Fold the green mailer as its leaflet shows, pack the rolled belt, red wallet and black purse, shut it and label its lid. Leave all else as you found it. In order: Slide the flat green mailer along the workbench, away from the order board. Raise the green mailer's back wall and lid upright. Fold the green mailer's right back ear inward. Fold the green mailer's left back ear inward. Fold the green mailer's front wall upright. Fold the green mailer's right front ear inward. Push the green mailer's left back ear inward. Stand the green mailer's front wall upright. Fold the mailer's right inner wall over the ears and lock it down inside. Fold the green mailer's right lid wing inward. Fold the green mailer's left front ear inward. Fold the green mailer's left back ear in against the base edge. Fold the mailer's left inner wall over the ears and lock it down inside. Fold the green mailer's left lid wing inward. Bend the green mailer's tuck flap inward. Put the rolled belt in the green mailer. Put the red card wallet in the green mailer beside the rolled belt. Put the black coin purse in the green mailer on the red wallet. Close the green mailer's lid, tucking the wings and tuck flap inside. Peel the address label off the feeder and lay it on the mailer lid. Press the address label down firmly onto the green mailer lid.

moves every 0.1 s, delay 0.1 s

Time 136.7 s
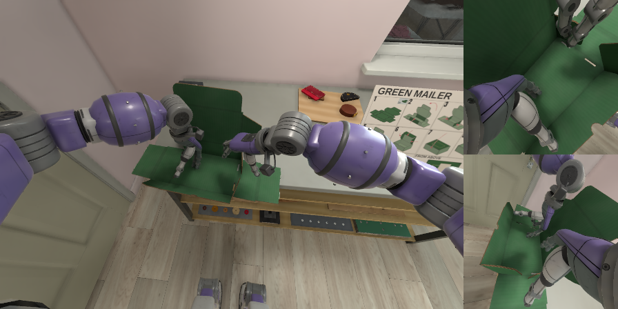C555 R506614325500600500424500565096t515488623i524606624m506606625r490540566e593568278 L462630331473576441468435431096t515512623i523399625m506398626r490460566e411554299 E505555

R492500487500520500500 Li500493498m502477495
R493501487500519500500 Li500495499m502476495
R493501486500519500500 Li500496499m502475494
R493500487500519500500e485514498 Lm502474494
R492500487499519500500
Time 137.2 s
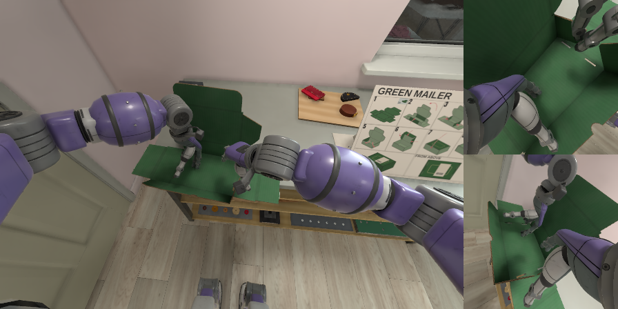C555 R503613317500600500452500588096t515487623i524606624m506606625r490540566e587576275 L462630331473576442468435431096t515512623i524399625m506398626r490460566e411554299 E505555

R493500487499519500500 Lm502473493
R493500486500520499500 Li499497499m502472493
R492502486500519499500 Li499498499m502472492
R489509489499516500500 Li499499500m502471492
R486518492499513500500 Li499500500
